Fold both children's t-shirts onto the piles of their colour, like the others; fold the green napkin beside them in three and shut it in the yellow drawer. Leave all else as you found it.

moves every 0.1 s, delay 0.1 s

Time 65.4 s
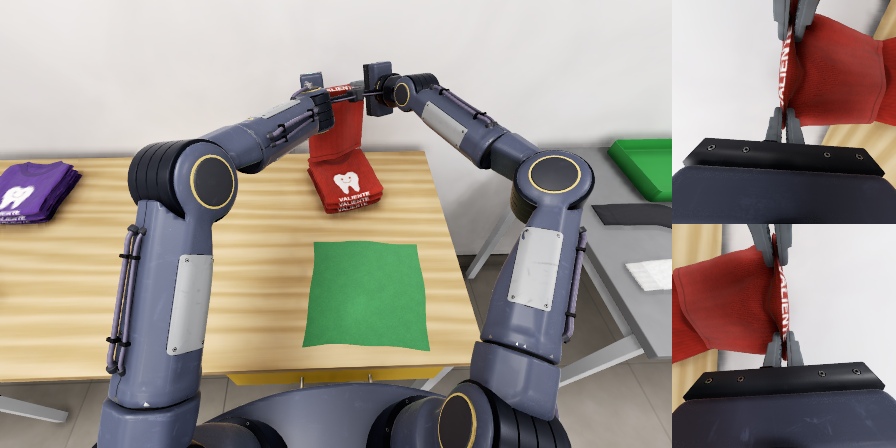C552 R512613450451537578488408537007e576591333 L488613442494538592511592463006e458572318 E494552

R494501524506499501500 L494501523506499501500
R495501521505499501500 L495501520505499502500
R496500515504500501500 L496500515504499501500
R497501510503500501500 L497500509
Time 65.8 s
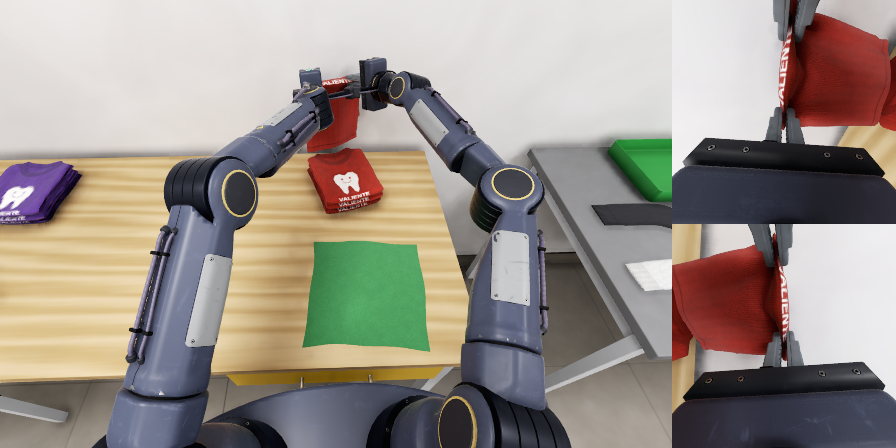C552 R510614459449532580490405531007e567602338 L486614451492531595510595469006e461582323 E494552

R498499504 L498499503
L498499500501500500500
hold
hold
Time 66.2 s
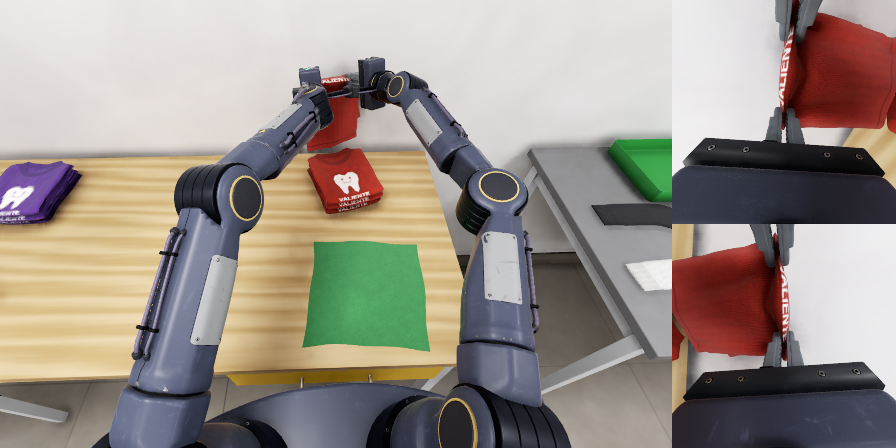C552 R510614461449530580490405529007e565603339 L486614453492530595510595470005e462584324 E494552

hold
hold
hold
hold
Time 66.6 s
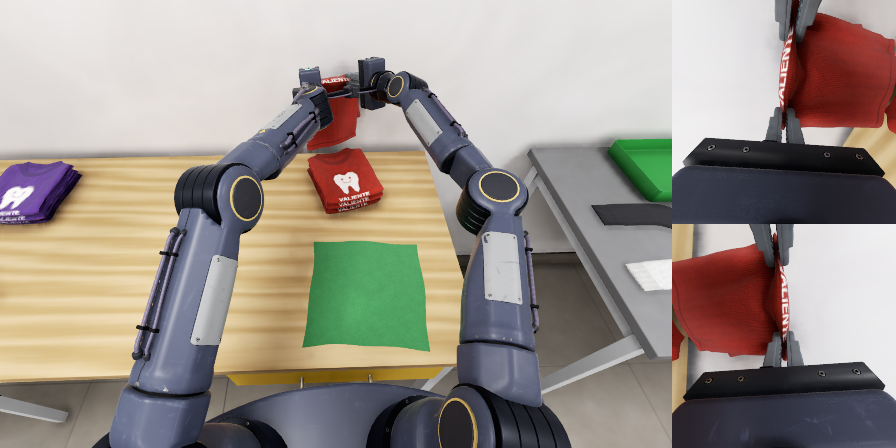C552 R510614461449530580490405529007e565603339 L486614453492530595510595470005e462584324 E494552

hold
R498498497 L498499497
hold
R499498497 L498498497
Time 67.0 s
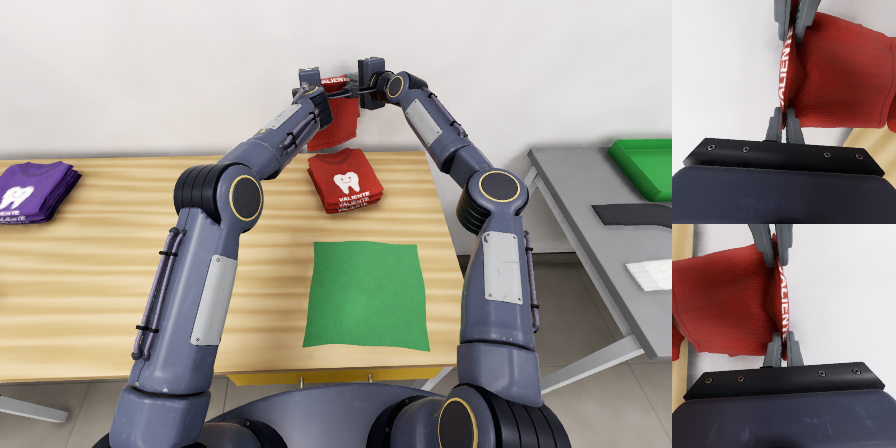C552 R510614460449530580490405529007e565603339 L485614453492530595510595470005e461584324 E494552

hold
hold
hold
hold
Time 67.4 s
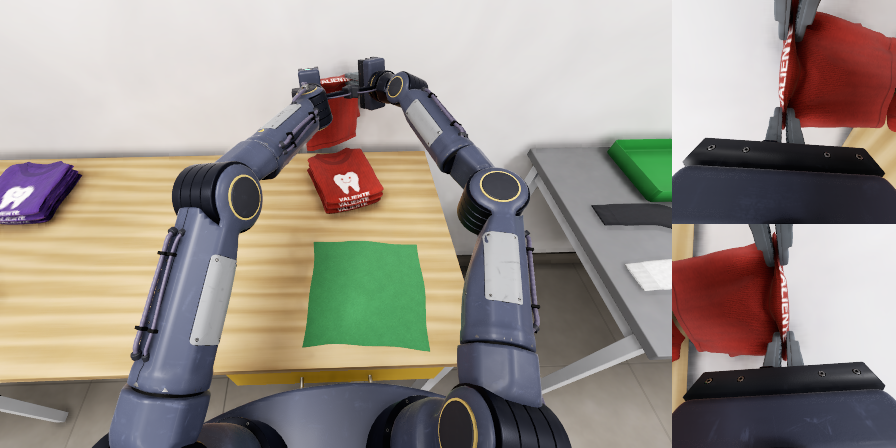C552 R510614460449530580490405529007e565603339 L485614453492530595510595470005e461584324 E494552

hold
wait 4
R500503497 L500503497
R500507496 L500507496
R501511494 L501511495
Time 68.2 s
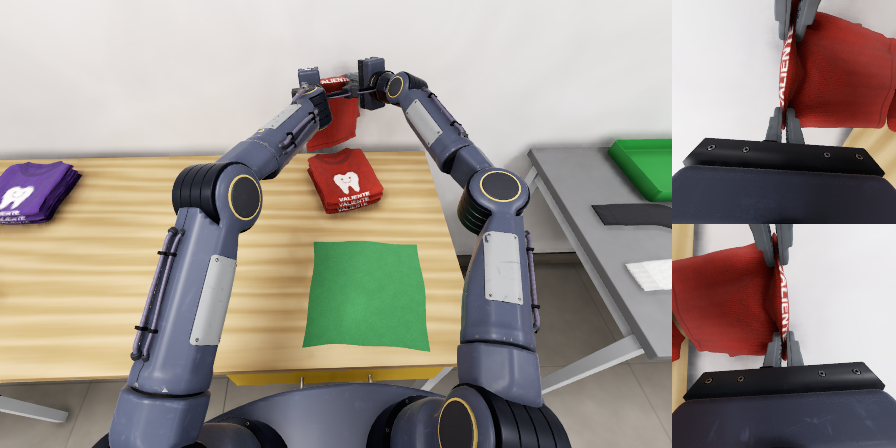C552 R510615460449530580490405529007e567604339 L485615452492530595510595470005e462583324 E494552

R501513493 L502514494
R501515493 L502515493e502503501
R501516493 L502516492e501503501
R501516492 L501515491500499500500
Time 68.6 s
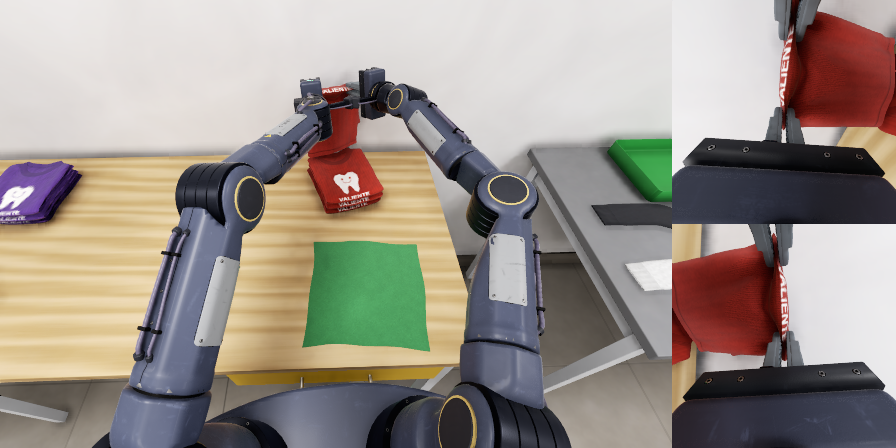C552 R510622458449530580490405529007e571605338 L486623450492530595510595470005e463583324 E494552

R502514490 L502514490
R503513489499500500500 L503513489
R503513488 L503514488499500500500
R503513488499500499500 L503513488
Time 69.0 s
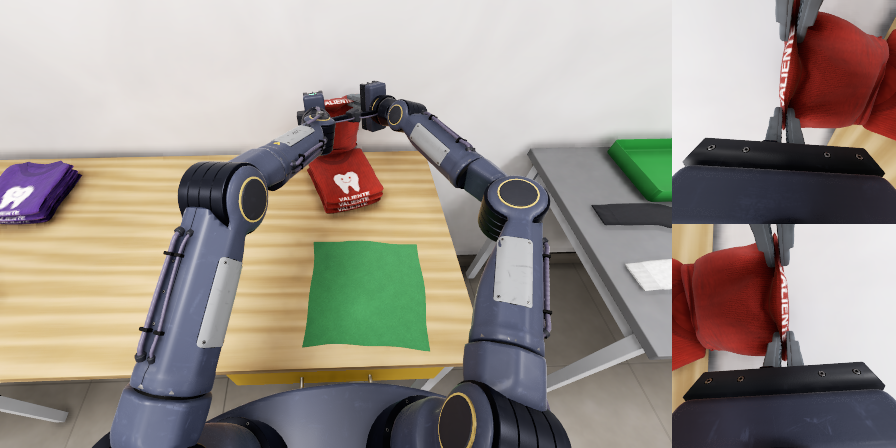C552 R512628455449531580490405530007e576605336 L488628447492531595510595470005e464582323 E494552

R503512487 L503513487499500499500
R503512487 L503513487
R503512487499500500500 L502513487499500500500
R502512487 L502512487499500500500
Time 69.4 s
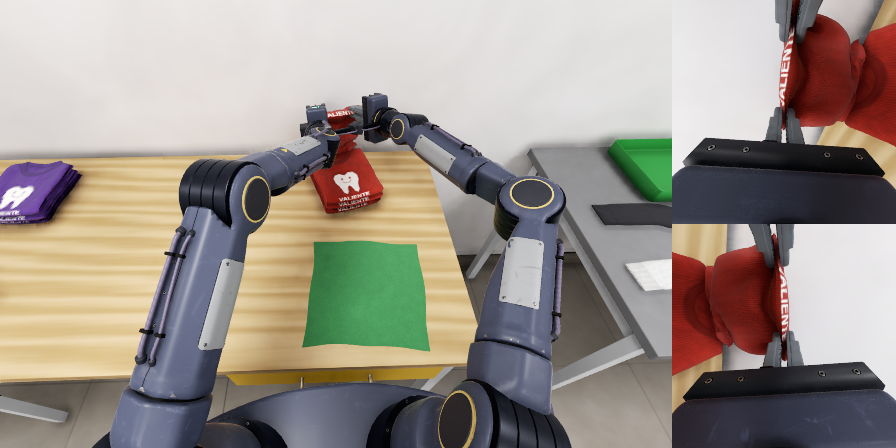C552 R514635449449532580489406531007e581603334 L489635442492532594510594468005e466580322 E494552

R503512487499500499500 L503512487499500499500
R504512487499500499500 L503512487499500499500
R503512486 L503513487499500500500
R502512487499500500500 L503512487499500500500
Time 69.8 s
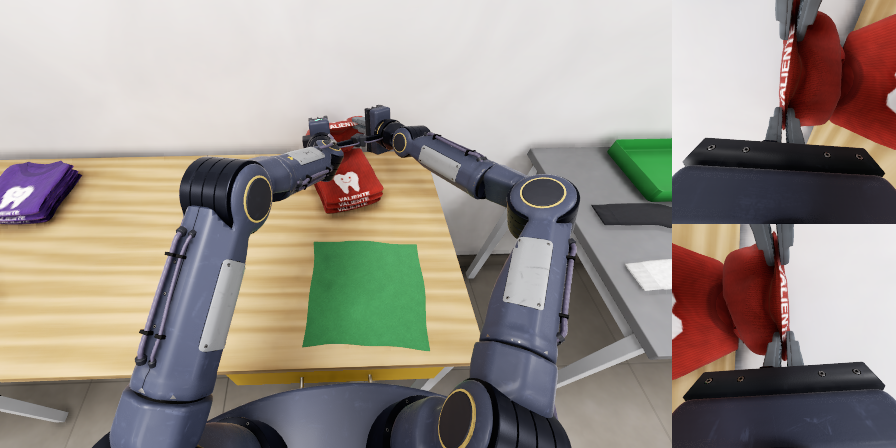C552 R515640445449534579489406533007e584600332 L491640437492534594511594467005e466579321 E494552

R503512487499500499500 L503513487
R503512487499500499500 L503512487499500499500
R503512487 L503512488
R503513487499500500500 L503512487499500500500
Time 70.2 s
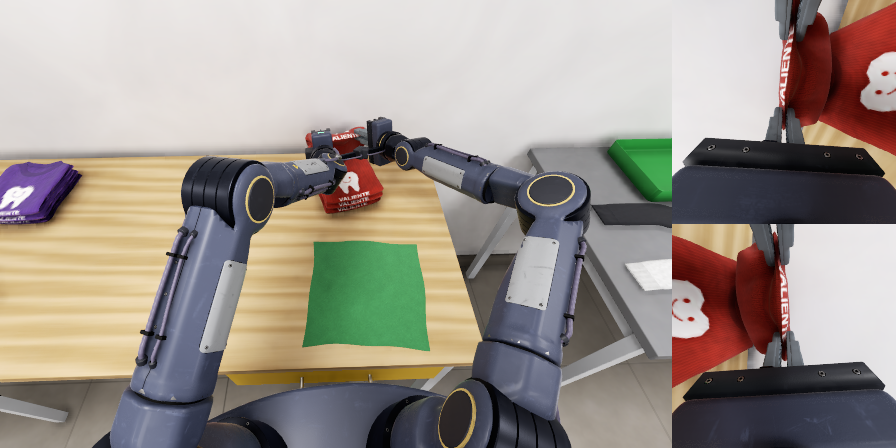C552 R517645440450535579488407534007e585597331 L492645432492536593512593465005e467578321 E494552

R502512487 L503513487499500500500
R503511486498500499500 L504512487499500499500
R503511486 L503511486499500499500
R503511486498500499500 L503511486498500499500
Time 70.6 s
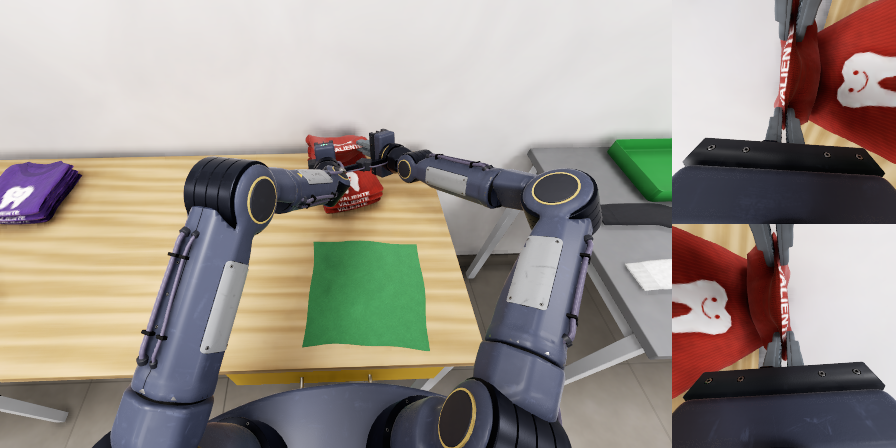C552 R519651435450537578488408536007e586594329 L494651427493537593512592464005e468578320 E494552

R503511486 L504511486
R503511486498499499500 L504511486498500500500
R503511486 L504511486498500500500
R503511486498500499500 L503511486498500499500
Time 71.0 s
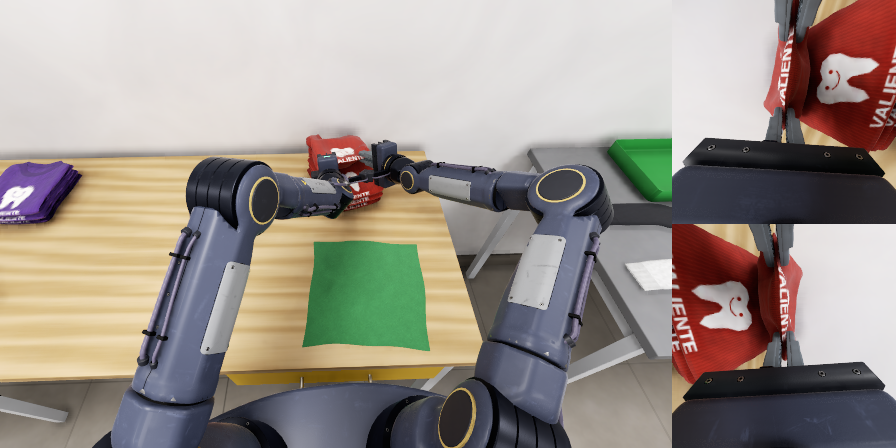C552 R520656429450540577487409539007e588592328 L496656421493540591512591461005e469578320 E494552

R503511486 L503512486
R503510486499500500500 L503511486499500499500
R504511485498500500500 L504511486498500499500
R504511485498500499500 L504510485498500499500
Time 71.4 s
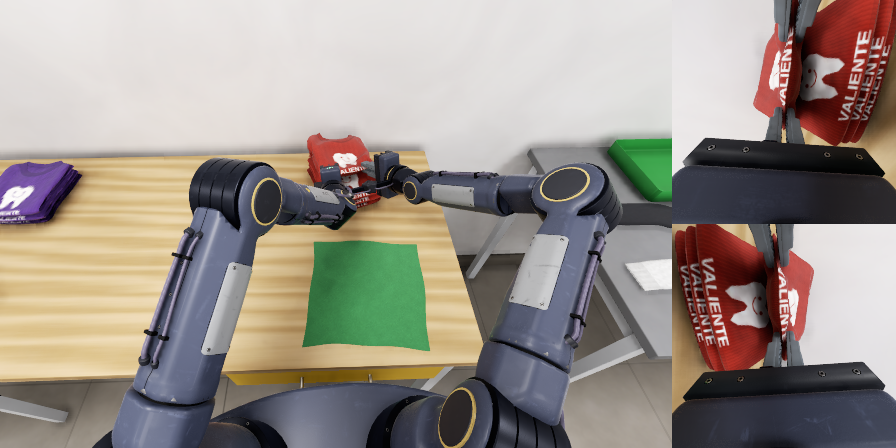C552 R522661424450542576486410541007e588590327 L498661416493542591514590459005e470579320 E494552

R504510485498500499500 L504511485498500499500
R503509486498500499500 L503509486498500499500
R503507488498500499500 L503508488
R501505491 L502505491499500500500
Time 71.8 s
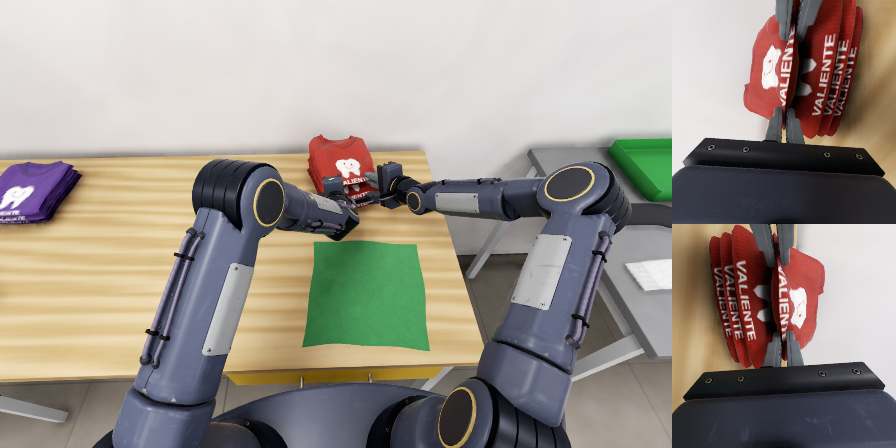C552 R524666418451545575486411543007e589588326 L499666410494545589515589457006e471579320 E494552

R501503493 L501504493499500500500
hold
R500501497 L500500498
hold
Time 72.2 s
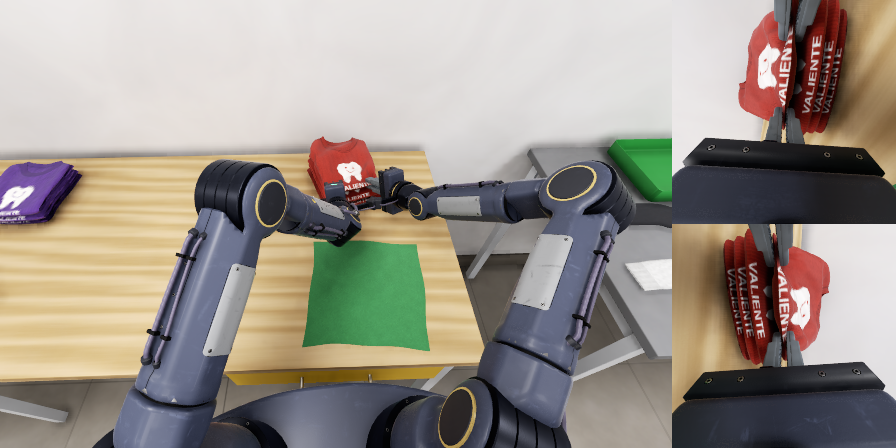C552 R524667416451545575485411544007e589588326 L500667408494545589515588456005e471579320 E494552

hold
R499499499
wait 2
L499499500
hold
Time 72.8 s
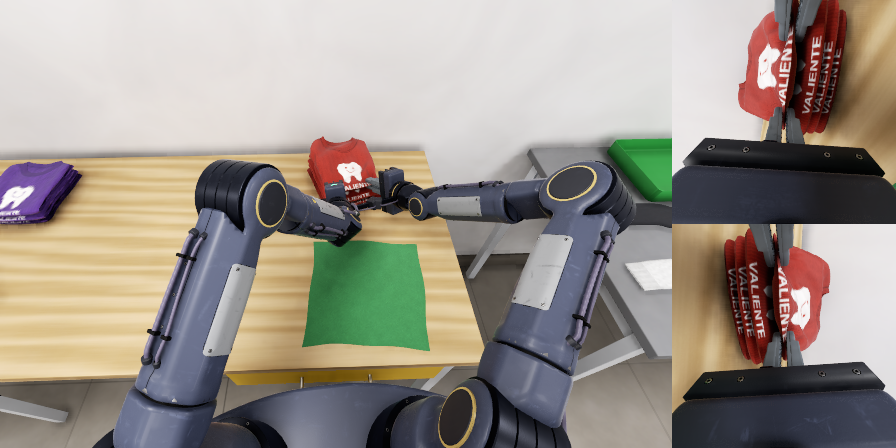C552 R525667416451545574485411544007e589588326 L500667409494545589515588456006e471579320 E494552

hold
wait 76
R499500498500499500500 L499499497500499500500
R499500498500498500500 L500499496500498500500
R499500497500497500500 L500499494501497500500
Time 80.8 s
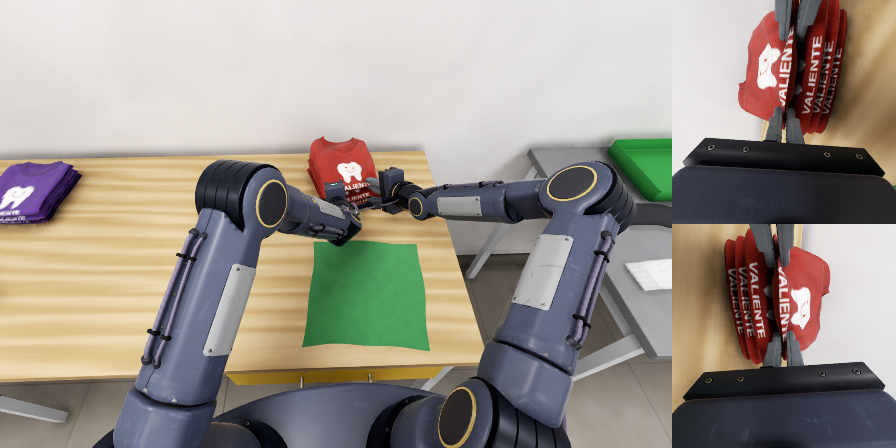C552 R525667416450545574485411544007e590589326 L500667408493546589515588456006e472579320 E494552

R499500496501496500500 L500499493502496500500
R498499496501496500500e514515496 L500500492501496500500
R499499497501496500500e513515496 L500499493501496500500
R499499497501497500500e511515497 L500499495501497500500
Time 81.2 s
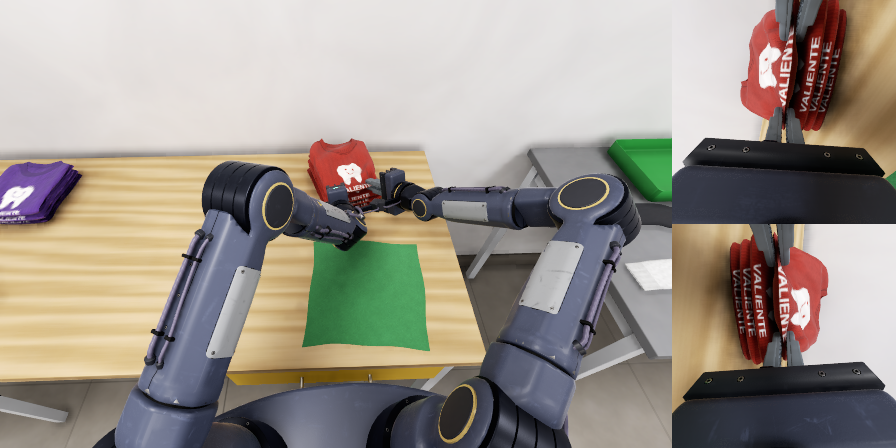C552 R524667415446544572483411542007e596595324 L501668406488544589517589458006e474579319 E494552

R499500497501498500500e509513497 L500500496501498500500
R499500498e505509499
Re502505500
hold
